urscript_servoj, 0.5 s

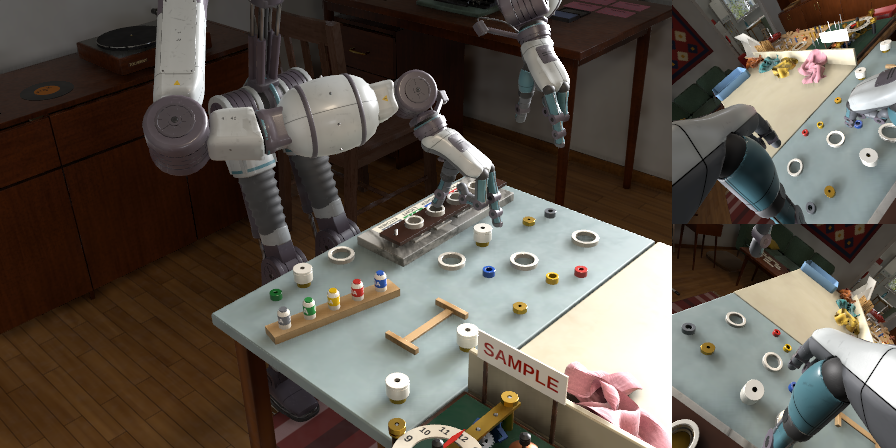R joints 54 39 -66 112 21 -75 61, 631 -68 874, 1 -1 -100, 99 10 0, 82, tips 21 -12 152, 22 126 154, 9 54 93. L joints 66 48 -65 114 44 -68 43, 663 119 994, 0 0 -100, -94 35 0, 80, tips 22 12 152, 22 -122 154, 8 -55 93. Torso joints 550. Base. Camera 1503 -1176 1673, -65 57 -51, 68 73 -6
servoj([0.9348, 0.6724, -1.1525, 1.9524, 0.3747, -1.3143, 1.0606]) # right
rq_move(80) # right
set_thumb([0.021, -0.012, 0.152]) # right
set_index([0.022, 0.126, 0.154]) # right
set_middle([0.009, 0.054, 0.093]) # right
servoj([1.1519, 0.8330, -1.1347, 1.9882, 0.7674, -1.1923, 0.7423]) # left
rq_move(83) # left
set_thumb([0.022, 0.012, 0.152]) # left
set_index([0.022, -0.122, 0.154]) # left
set_middle([0.008, -0.055, 0.093]) # left
set_torso([0.550])
set_base([0.000, 0.000, 0.0000])

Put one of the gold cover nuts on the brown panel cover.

servoj([0.9995, 0.6878, -1.1386, 1.8010, 0.4999, -1.1619, 0.9057]) # right
rq_move(130) # right
set_thumb([0.021, 0.001, 0.154]) # right
set_index([0.022, 0.105, 0.155]) # right
set_middle([0.009, 0.054, 0.094]) # right
servoj([1.0791, 0.7995, -1.1643, 1.9339, 0.6758, -1.1232, 0.7546]) # left
rq_move(138) # left
set_thumb([0.022, -0.004, 0.153]) # left
set_index([0.022, -0.099, 0.154]) # left
set_middle([0.009, -0.055, 0.094]) # left
set_base([0.000, 0.000, -0.0001])
